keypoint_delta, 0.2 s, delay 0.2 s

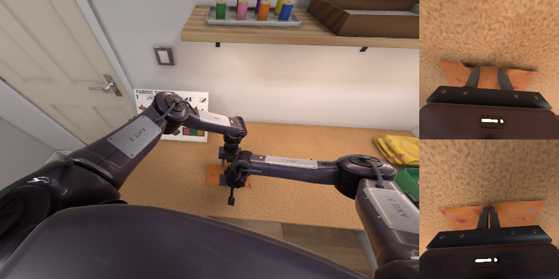R 100 714 239, 1 98 21, -100 -1 8, 4. L 100 705 339, -1 98 -17, 100 0 -7, 40. Base. Camera 730, 0 81 59, 100 0 0

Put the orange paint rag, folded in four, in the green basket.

R501503499507501498498501499 L500511501 B500500500
